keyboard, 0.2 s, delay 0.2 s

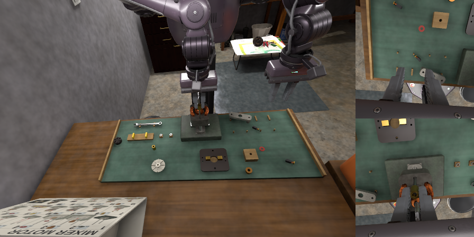R 23 422 443, 0 100 0, -100 0 3, 12. L 272 393 413, 0 100 0, -100 0 2, 30. Base. Camera 623, -9 74 67, 99 13 0

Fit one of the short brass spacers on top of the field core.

R> f20 x3
